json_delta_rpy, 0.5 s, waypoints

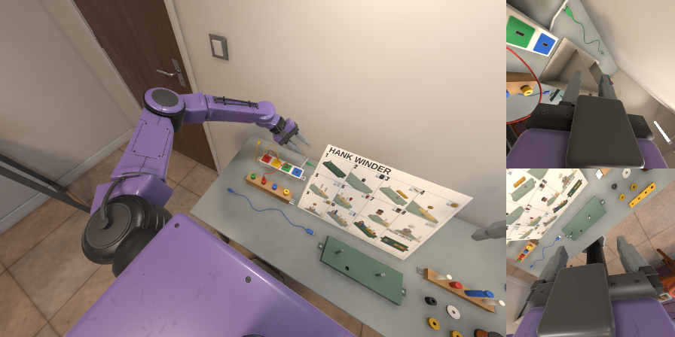R 380 -330 384, 0 0 -100, -48 -88 0, 94. L 624 121 188, 24 -77 -59, 49 -43 76, 36. Base. Camera 111 38 712, 48 30 -82, 53 -85 0

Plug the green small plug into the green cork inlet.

{"right": {"position": {"x": -0.1, "y": 0.0, "z": -0.4}}, "left": {"position": {"x": 55.4, "y": -36.9, "z": -36.7}, "rotation": {"roll": -0.7, "pitch": 28.0, "yaw": 30.6}}}
